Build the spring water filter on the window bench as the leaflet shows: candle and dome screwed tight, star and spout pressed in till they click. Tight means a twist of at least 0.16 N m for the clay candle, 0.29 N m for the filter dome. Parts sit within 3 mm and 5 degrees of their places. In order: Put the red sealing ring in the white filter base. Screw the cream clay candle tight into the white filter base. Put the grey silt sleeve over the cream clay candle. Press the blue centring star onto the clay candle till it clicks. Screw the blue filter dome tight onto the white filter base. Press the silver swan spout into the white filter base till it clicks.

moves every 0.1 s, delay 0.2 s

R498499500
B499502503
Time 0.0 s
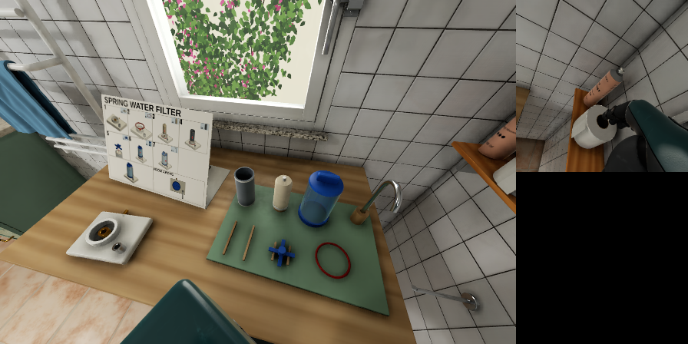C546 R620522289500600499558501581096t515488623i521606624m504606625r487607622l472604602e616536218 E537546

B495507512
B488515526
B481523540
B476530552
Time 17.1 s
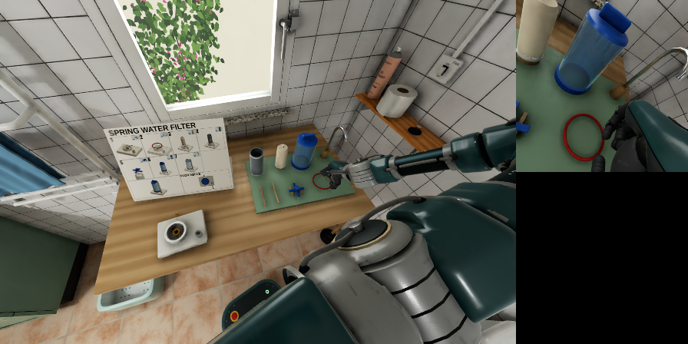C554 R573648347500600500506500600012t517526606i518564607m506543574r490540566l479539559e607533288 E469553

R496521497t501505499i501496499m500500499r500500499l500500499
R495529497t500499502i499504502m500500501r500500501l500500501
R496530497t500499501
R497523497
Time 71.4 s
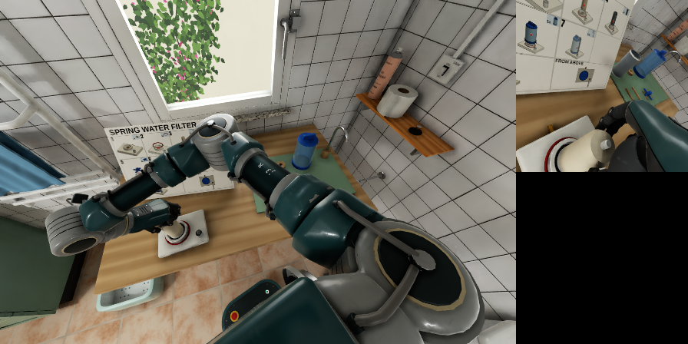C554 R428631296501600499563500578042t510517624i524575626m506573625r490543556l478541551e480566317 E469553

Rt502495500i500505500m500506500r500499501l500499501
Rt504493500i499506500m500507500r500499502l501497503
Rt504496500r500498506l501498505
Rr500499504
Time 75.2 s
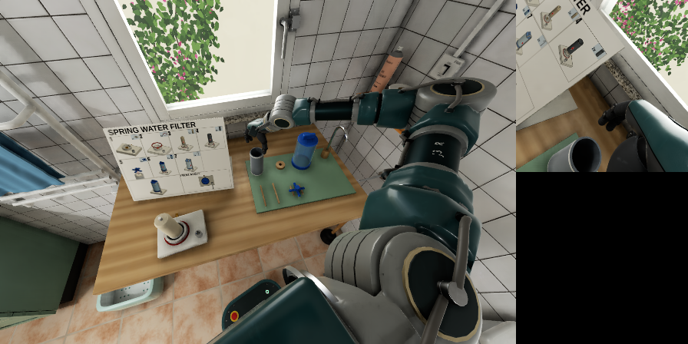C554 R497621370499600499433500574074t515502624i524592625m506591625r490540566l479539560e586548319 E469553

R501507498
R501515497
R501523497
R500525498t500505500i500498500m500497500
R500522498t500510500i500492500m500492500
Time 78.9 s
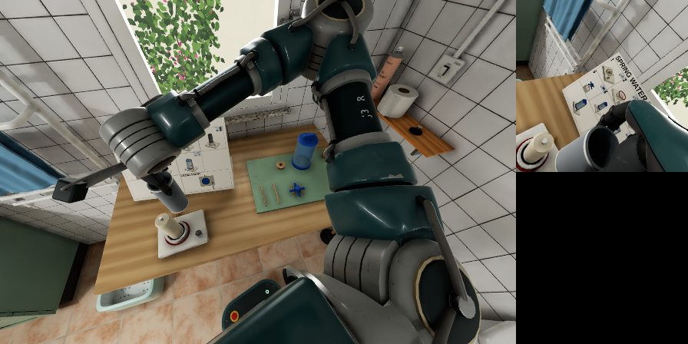C554 R438590303500600499427501569051t515514624i524580625m506580625r490542556l478542551e524522331 E469553

R488505492
R496503496
hold
hold
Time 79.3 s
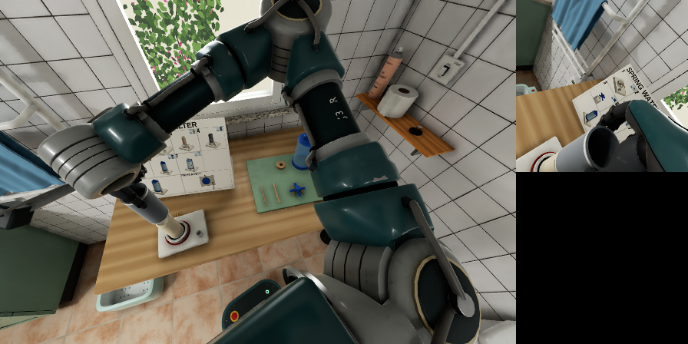C554 R427591296500600499427500568051t515514624i524580625m506580625r490542556l478542551e511522328 E469553

R499509499499500500500
R499520499498500500500
R499530499
R500534499
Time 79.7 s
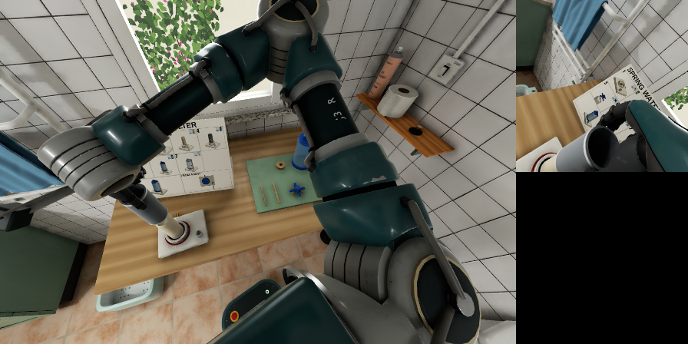C554 R427592296499600498427501568051t515514624i524580625m506580625r490542556l478542551e511523328 E469553

R500537498e491519503
R500537498
R500536498
R500536499
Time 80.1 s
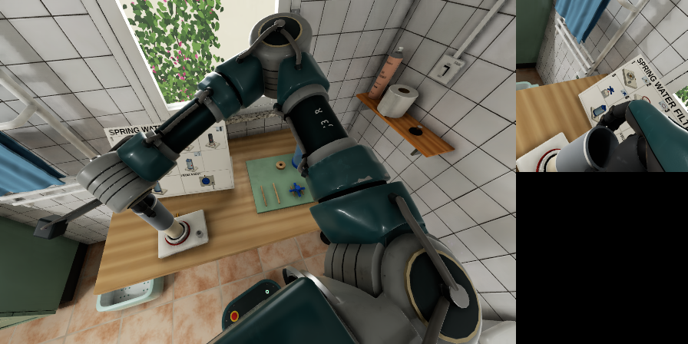C554 R427605296499600497427502568051t515514624i524580625m506580625r490542556l478542551e508531330 E469553

R500532499
R500526498e493516500
R500515498
hold
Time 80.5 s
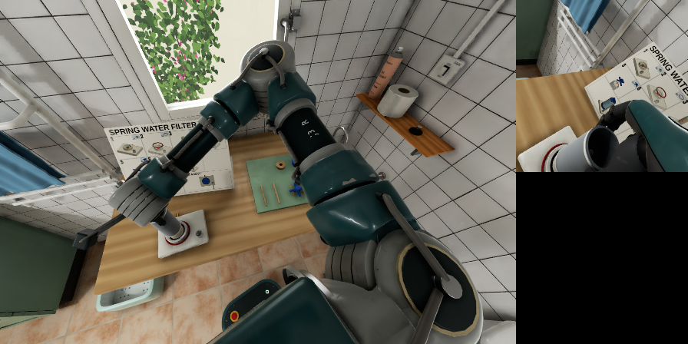C554 R427619296499600497427502568051t515514624i524580625m506580625r490542556l478542551e505540331 E469553

hold
hold
hold
R499500499500501500500
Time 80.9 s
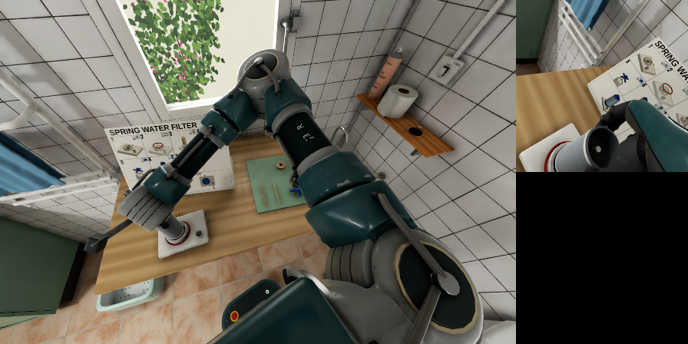C554 R427624296499600497427502568051t515514624i524580625m506580625r490542556l478542551e504543331 E469553

R499502498501506500500
R500504498502511500500
R500505498502514499500
R499506499501515499500
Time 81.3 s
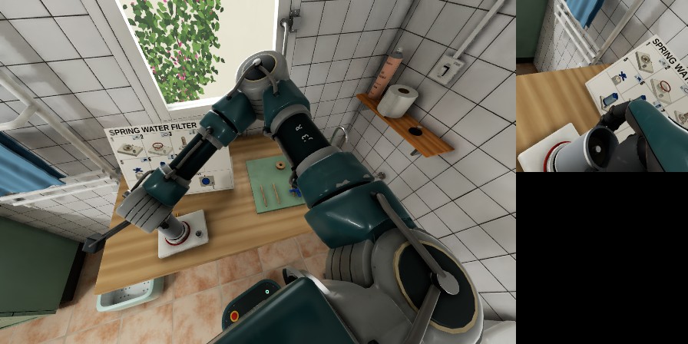C554 R427624296499600498432501573051t515514624i524580625m506580625r490542556l478542551e502544330 E469553

R499506498500515500500
R500506498500515500500e488507495
R500505498501515500500e485506493
R500506499501515500500e487507494
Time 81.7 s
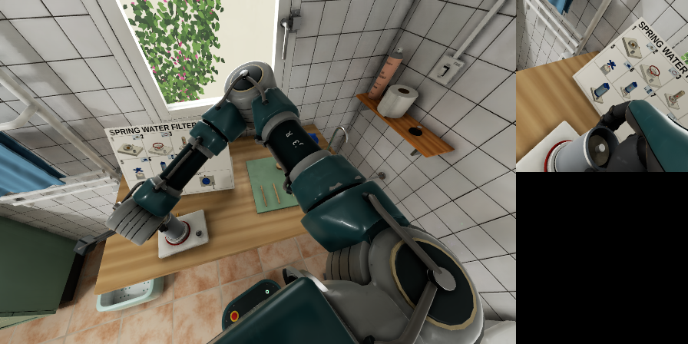C554 R427626296499600498447501585051t515514624i524580625m506580625r490542556l478542551e498547329 E469553

R499506498500515500500e489509495
R500507499500515500500e490510495
R500505499500515500500
R500505499500514499500
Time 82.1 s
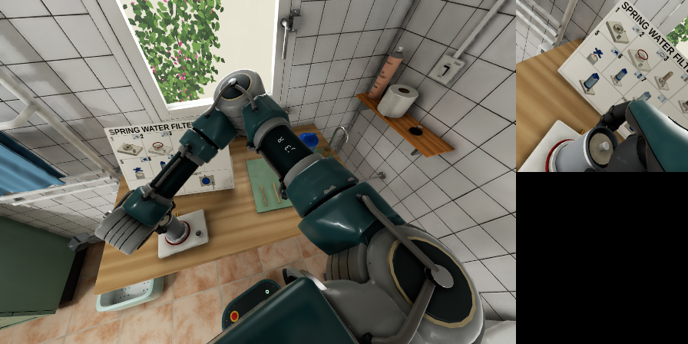C554 R427628296499600499466501594051t515514624i524580625m506580625r490542556l478542551e493549326 E469553

R500503498500509499500t500518497r500501500
hold
hold
hold
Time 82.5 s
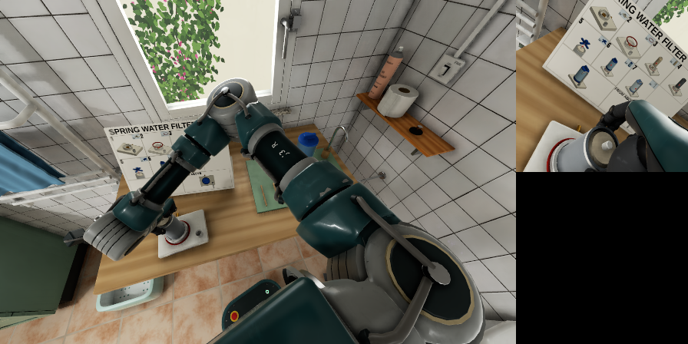C554 R427630296500600499481501598051t515514624i524580625m506580625r490543556l478542551e489552324 E469553

hold
R500501499500499500500t500509499i500496499m500495499
R500500499500497500500t500499500i500499500m500499500
R500500499i500501500m500501500
Rt500499500i500502500m500502500
Rt500499500i500503500m500503500
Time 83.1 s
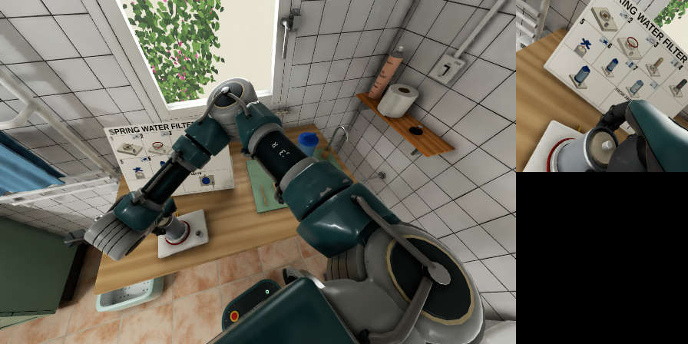C554 R427630296500600499479501598053t514512624i524580625m506581625r490543556l478542551e490552324 E469553

Rt500498500i500503500m500503500
Rt500492500i500507500m500507500r500498503l501498502
Rt500493500r500497504l500499503
Rr500498506l501498506
Rt501499500l500499504
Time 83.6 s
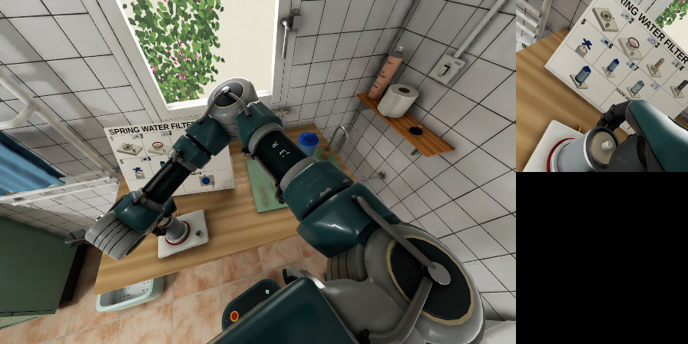C554 R427630296500600499478501598064t514507624i524586625m506587625r490542557l478541552e490552324 E469553

R500494498
R500483498r500500502l500500502
R506474503r500500502
R518472512r500500502e524479512
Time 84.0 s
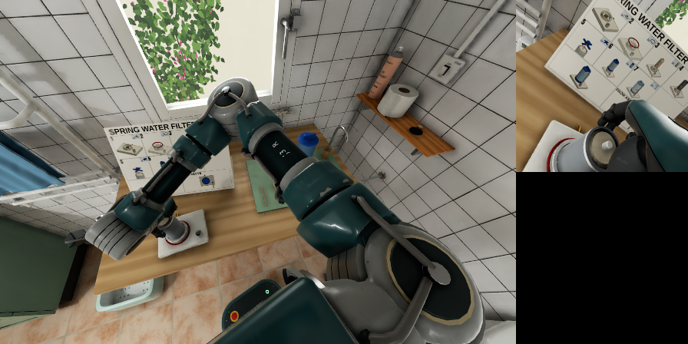C554 R427629296500600499478501598069t515504624i524589625m506589625r490541562l478540557e490552324 E469553

R535479522t500507500i500494500m500494500r500500503l501499502e540479518
R550490530500499500500t500512500i500488500m500489500r500500502e556485522
R559501533t500513500i500487500m500488500e568493523
R563506533500499500500t500511500i500488500m500488500e573497518
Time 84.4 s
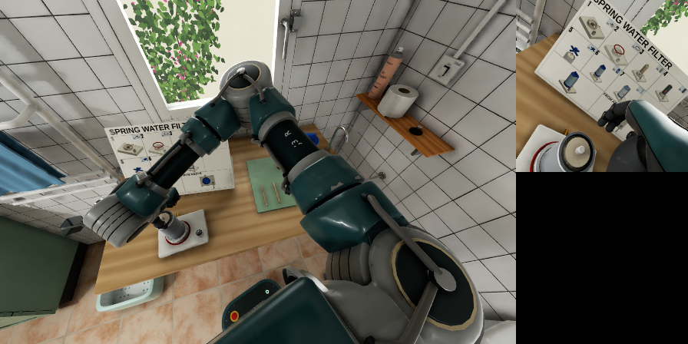C554 R437619302500600499478501598063t515508624i524586625m506586625r490540565l479539559e505543331 E469553

R563510531500499499500t500501500i499499500m500499500e576501512
R562512529500499499500t500507499i499497499m500497499r500500498l500501498e578502505
R562513528500498499500t500501500i500498500m500497500r500499500l500501500e581503497
R563513526t500503500r500500501
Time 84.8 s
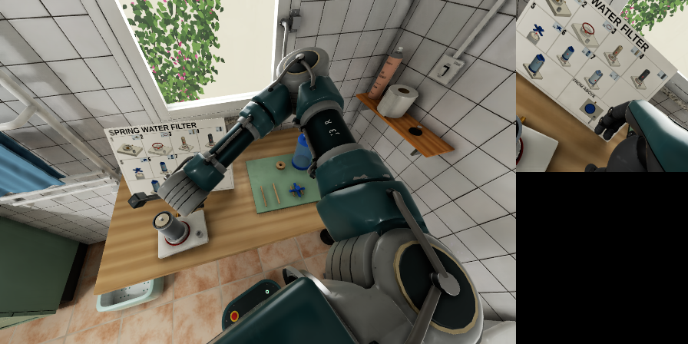C554 R458622314499600499477501597040t515519624i524574625m506575625r490540566l479539560e527543336 E469553

R564514525500499500500t500502500i500499500m500499500r500500501l500500501e591518478
R565516523500499500500t501510499i499496500m500496499r500501498l500500498e596529465
R566516522501499500500t500501500i500499500m500499500r500500499l500499500e594528453
R566516521501499500500t500505499i500496499m500496499r500500499l500500499
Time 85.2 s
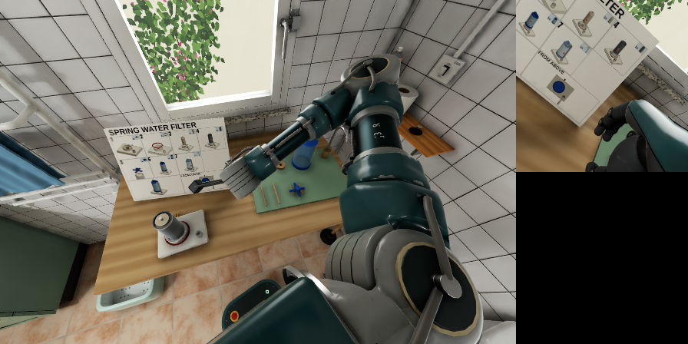C554 R483627326499600498475501597035t515521624i524572625m506572625r490540566l479540560e560546332 E469553

R566515520501499500500t499496501i501501500m500501501r500500501l500500501
R566517519500499499500r500500501
R566516517500499499500
R565516515500499500500t500498500e539502437
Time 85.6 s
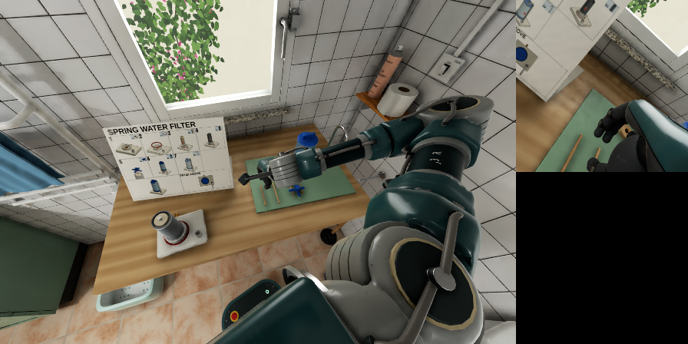C554 R509633335499600499473501596028t515526624i524569624m506569624r490540565l478539559e594554312 E469553

R557513512
R543510507501500500500
R525506503
R510503501
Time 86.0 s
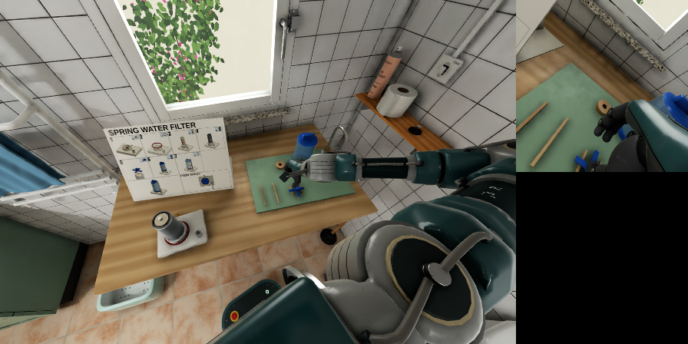C554 R534640343499600499471501596033t515523624i524571625m506571625r490540566l478539559e610557288 E469553

hold
hold
hold
hold
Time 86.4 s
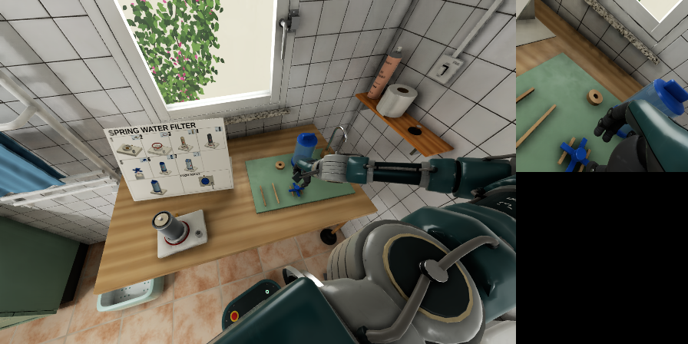C554 R541642344499600499471500596033t515522624i524571625m506571625r490540566l478539559e613556282 E469553

hold
R499499500
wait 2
R499500499
hold
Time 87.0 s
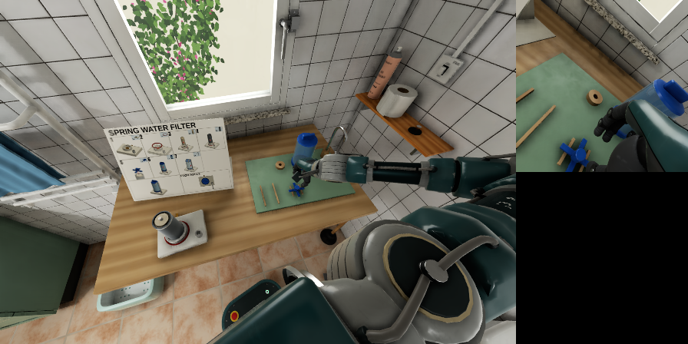C554 R541642344500600499471500596033t515522624i524571625m506571625r490540566l478539559e612556283 E469553

hold
R498508499
R498517498
R498525498e492498520
R498528498t500503500i500498500m500497500e490497523
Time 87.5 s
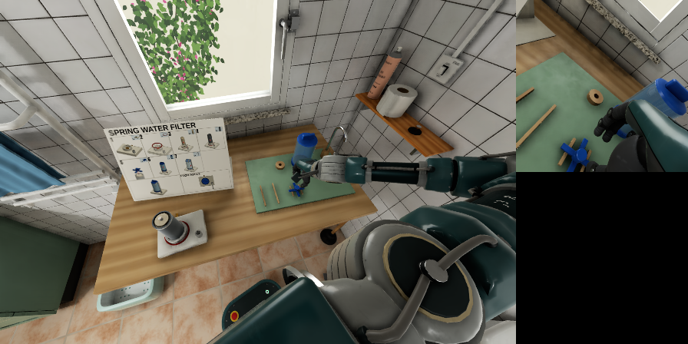C554 R541644344500600499472500596033t515522624i524571625m506571625r490540566l478539559e612556284 E469553

R498525499t500505500i500496500m500495500e490499521
R499517499m500495500e493501514
R499508499t500504500i500496500m500495500
Rt500504500i500496500m500495500
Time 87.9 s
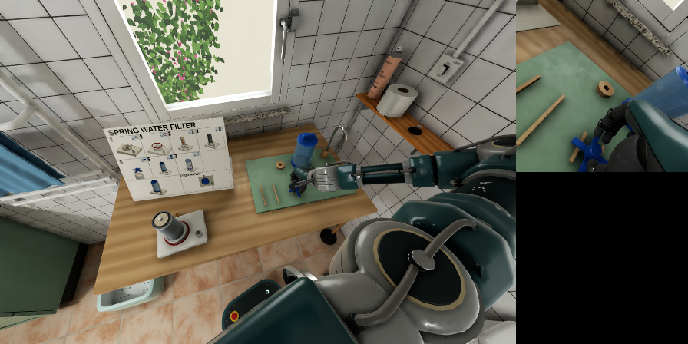C554 R540654344500600499472501596027t515526624i524568625m506568625r490540566l478539559e608556292 E469553

Rt500504500i500496500m500495500
Rt500504500i500496500m500495500
Rt500504500i500496500m500495500
Rt500499500i500496500m500499499
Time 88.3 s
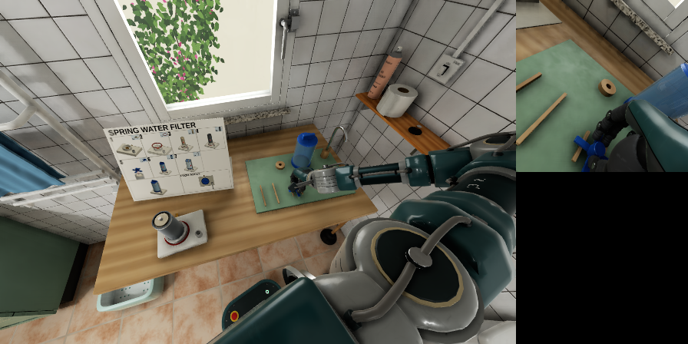C554 R540656344499600499472501596017t515530624i524563625m506562626r490540566l478539559e607556294 E469553

R500500498i500496500m500500499
Ri500495500
Ri499495500
Rt500505499i499499499m500498499
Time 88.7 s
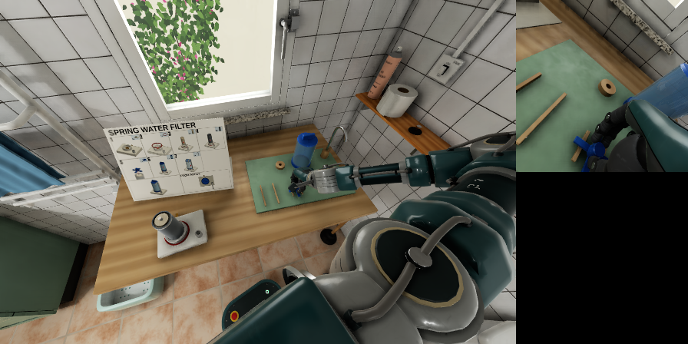C554 R540656344499600499472500596016t515529625i524559625m506561625r490540566l478539559e607556294 E469553

Rt501510498i499499499m500496499r500500498l501500498
Rt501509498m500497499r500500497
Ri499497499l501500497
Rt501508498i499496498m500496498r500500497
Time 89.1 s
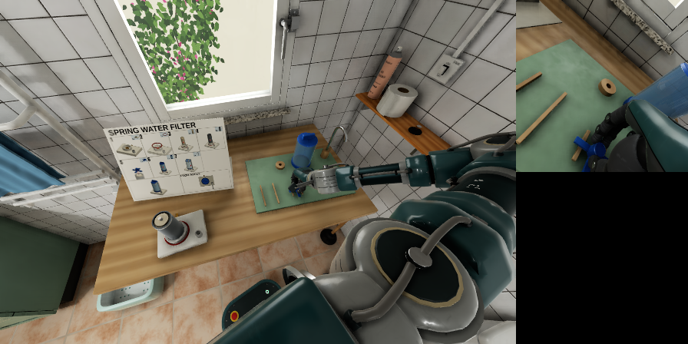C554 R540656343499600499472501596013t515531624i524558625m506560625r490540565l479539558e607556294 E469553

Rt501509498i499495498m500495498r500500497l500500498
Rr500500497l500500498
R499498499r500500497l500501498
R499492499l501501498
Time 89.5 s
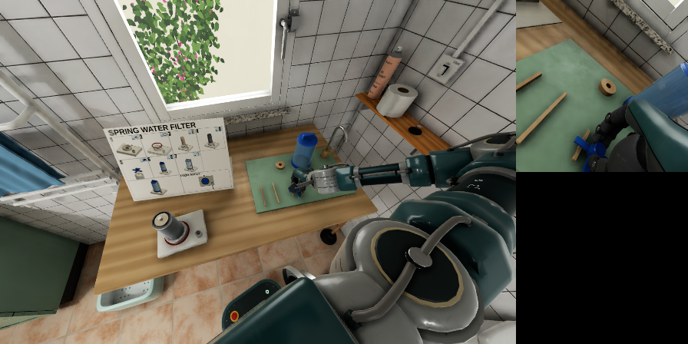C554 R540656343499600499472501596013t515531624i524558625m506560625r490540561l479539556e607556294 E469553

R498483499t500509497r500501497l500501498
R490474500
R477468500
R459467500500499500500i499496499r499501499l500501498
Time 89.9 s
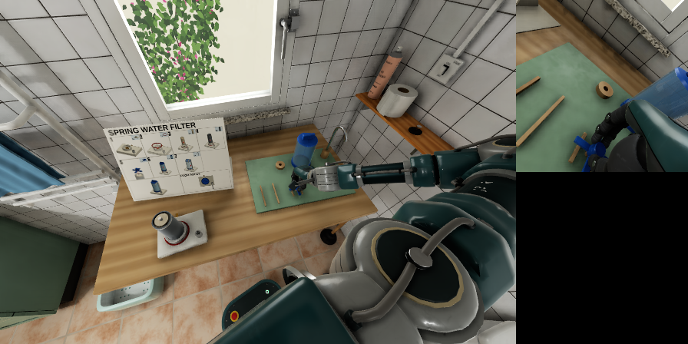C554 R540651343499600499472500596013t515531624i524558625m506560625r491541558l479541553e608555292 E469553

R445468499
R436471496500498500500
R434474493500498500500t501511497i499495498m499494497r500501499
R433476489500497500500t501513497i499494498m499493497
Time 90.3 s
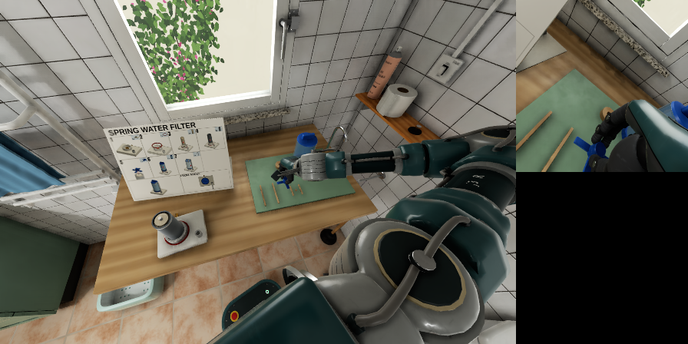C554 R523638344499600499471500596013t515531624i524558625m506560625r490542557l478542551e605556297 E469553

R433477485r500502499e449499550
R434478482500498500500e441497547
R435479479500497500500e437494542
R435480476500497500500t501513496
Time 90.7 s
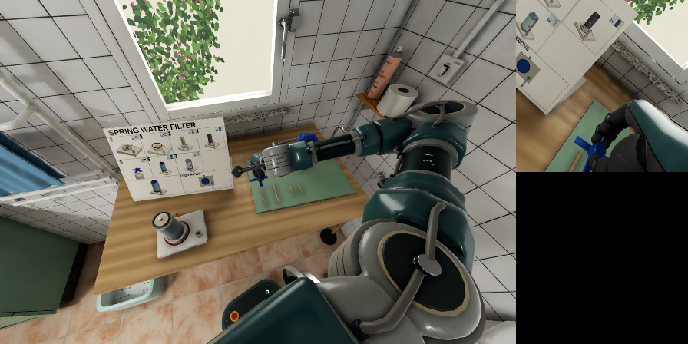C554 R496629339499600499468501595012t515532624i524558625m506560625r490543556l478542551e588557317 E469553

R436481473500497500500
R437482470500498500500
R438484467500498500500e426496517
R439484464500498500500e424494510
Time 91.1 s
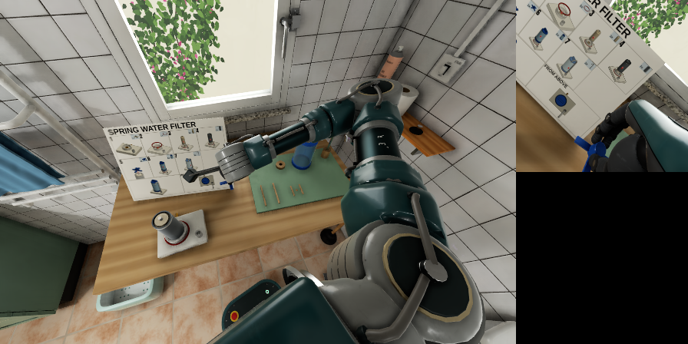C554 R471621329500600499464501593012t515532624i524558625m506560625r490543556l478542551e561555332 E469553

R440485462500497500500e425494503
R443487459500497500500e427498496
R446488457e430499490
R453492458e437501486
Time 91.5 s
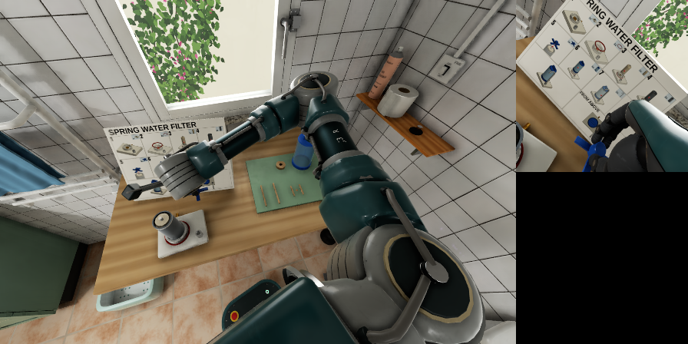C554 R447615315500600499461501592012t515532624i524558625m506560625r490543556l478542551e530554337 E469553

R461496461500499501500e447502484
R473501471
R484505481t501508498i499496499m500495498
R493505491
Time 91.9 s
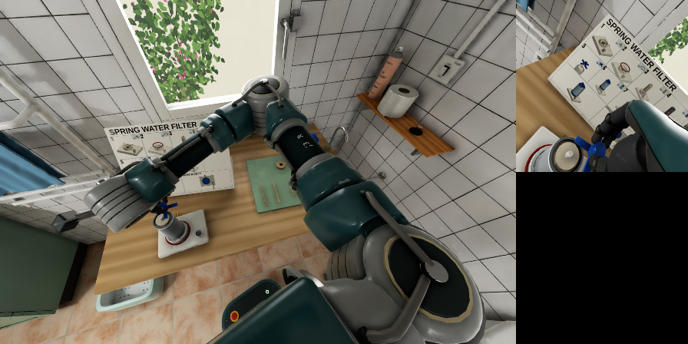C554 R430613299500600499459501591012t515532624i524558625m506560625r490543556l478542551e505553332 E469553

hold
R500500499
hold
hold
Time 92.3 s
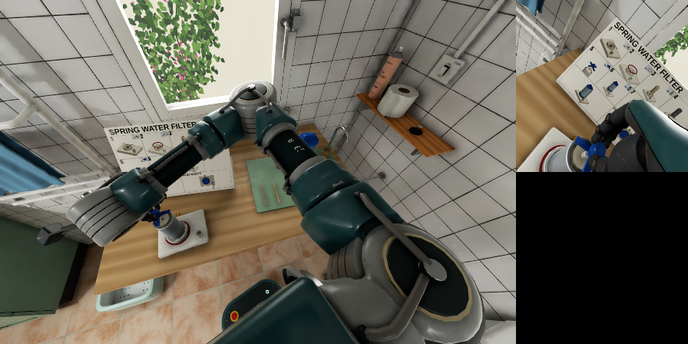C554 R427614296500600499459501591012t515532624i524558625m506560625r490543556l478542551e498555329 E469553

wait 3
R501500498
R501500498501500499500
hold
hold
R499500499
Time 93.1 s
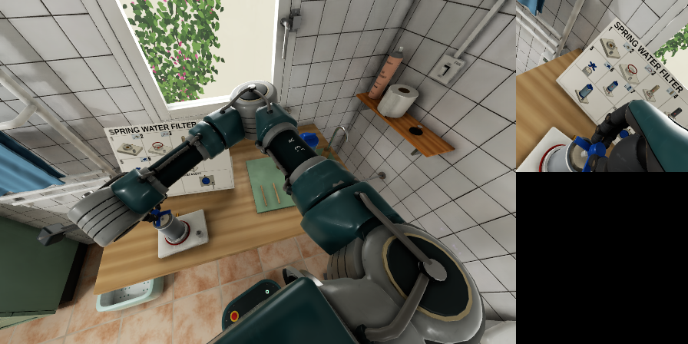C554 R427614296500600499459501591012t515532624i524558625m506560625r490543556l478542551e498555329 E469553

R499502499t500508497
R499504499500501501500
R499505499
R499505499500501501500
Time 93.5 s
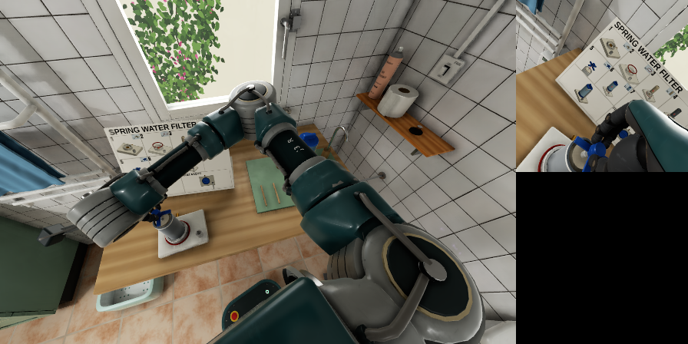C554 R427615296500600499459501591012t515531624i523558625m506560625r490543556l478542551e498555329 E469553

R499505499
R499505498500501500500
R500506498
R500506498
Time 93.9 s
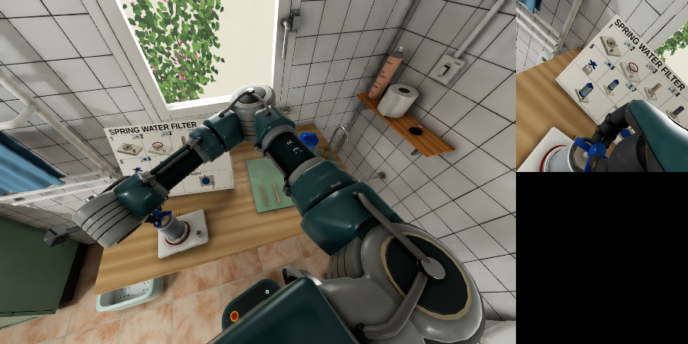C554 R427617296499600499461500592012t515531624i523558625m506560625r490543556l478542551e498557329 E469553

R500506499
R499505499
R500505499
R500506498
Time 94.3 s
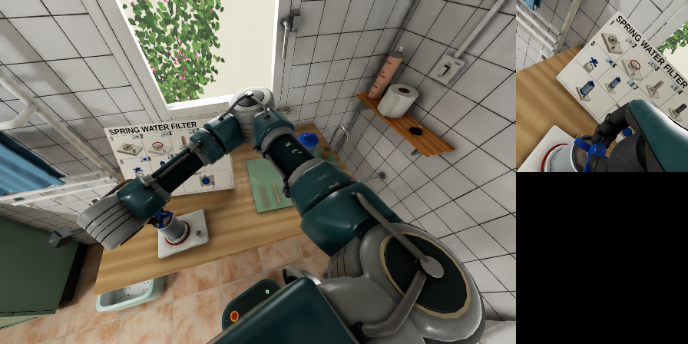C554 R427619296499600499461501592012t515531624i523558625m506560625r490543556l478542551e498558329 E469553

R500506498
R500505499
R500503499
hold
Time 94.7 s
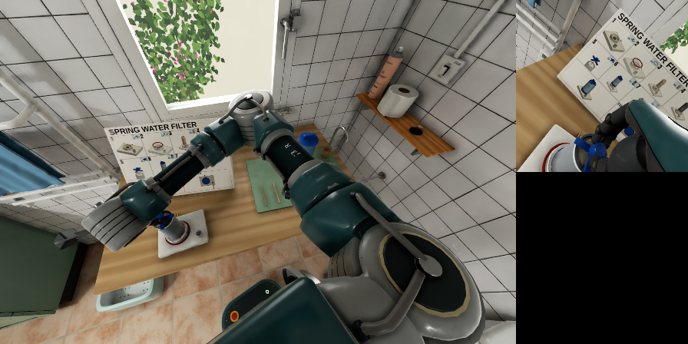C554 R427621296499600499461500592012t515531624i523558625m506560625r490543556l478542551e498560329 E469553

R500499499t500512497i499495498m500494498
R500499499
hold
hold
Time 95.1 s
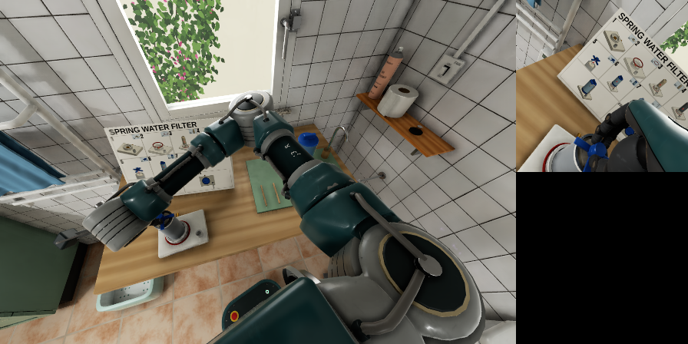C554 R427622296499600499461501592012t515531624i523558625m506560625r490543556l478542551e498560329 E469553

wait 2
R500500499500499500500t500506498i500497499m500497498
R500500499500497500500t500501500i500499500m500499500
Rt500499500i500501500m500501500
Rt500499500i500502500m500502500
Rt500498500i500503500m500503500
Rt500498500i500503500m500503500
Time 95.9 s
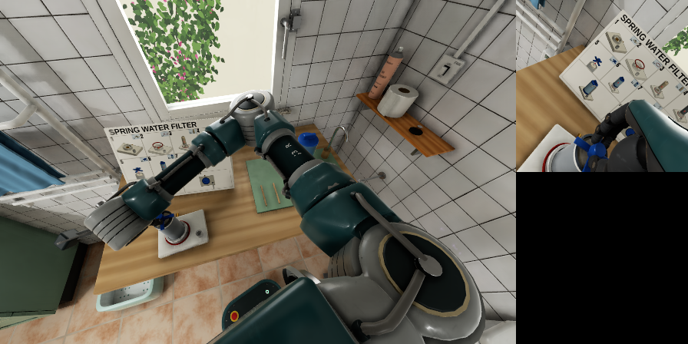C554 R427622296499600499459501591015t515529624i524559625m506560625r490543556l478542551e498560329 E469553

Rt500492500i500510500m500508500r500499502l500499501
Rt500493500i500510500m500508500r500498506l501498506
Rt500496500r500498504l500499504
Rr500498506l500499503
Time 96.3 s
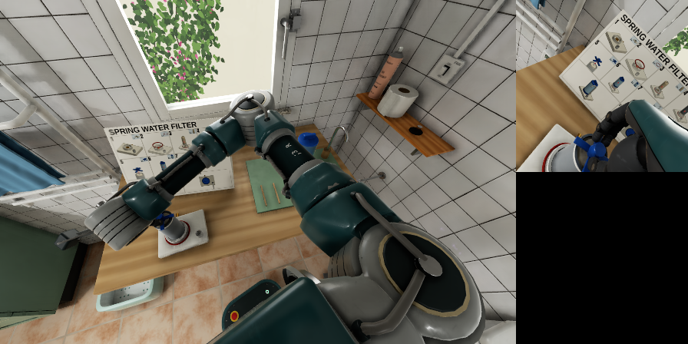C554 R427622296499600499459501591022t515527624i524563625m506564625r490543556l478541551e498560329 E469553

R500494498r500499505l500500502
R500484499
R509475505500499500500t500495500i500505500m501506500
R524473515500497500500t500489500i500511500m501511500r500500501l500500502
